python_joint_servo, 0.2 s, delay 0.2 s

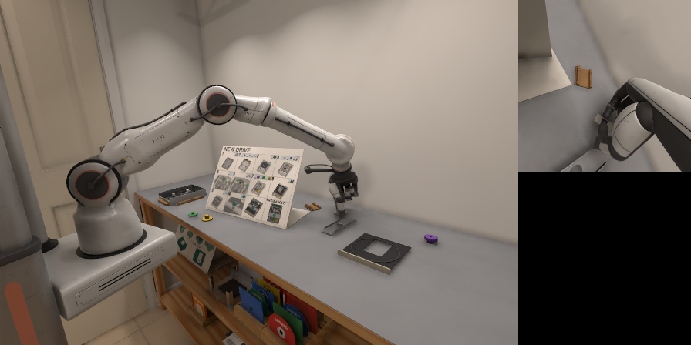R joints 42 56 62 23 54 -103, 691 -436 12, -2 -15 -99, 93 36 -7, 3, tips 25 48 154, 25 83 157, 9 62 91, -14 58 81, -31 59 74. Torso joints 485. Base. Camera -259 -708 419, 81 54 -23, 54 -84 -7
arm.servo_j([0.730, 0.973, 1.086, 0.401, 0.937, -1.794])
arm.gripper.move(0.003)
arm.move_thumb(0.025, 0.048, 0.154)
arm.move_index(0.025, 0.083, 0.157)
arm.move_middle(0.009, 0.062, 0.091)
arm.move_ring(-0.014, 0.058, 0.081)
arm.move_little(-0.031, 0.059, 0.074)
torso.move(0.485)
base.move(0.000, 0.000, 0.000)

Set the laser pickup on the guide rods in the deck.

arm.servo_j([0.748, 0.830, 1.155, 0.340, 1.005, -1.750])
arm.gripper.move(0.000)
arm.move_thumb(0.025, 0.053, 0.152)
arm.move_index(0.026, 0.078, 0.155)
arm.move_middle(0.009, 0.064, 0.090)
arm.move_ring(-0.014, 0.061, 0.080)
arm.move_little(-0.030, 0.059, 0.073)
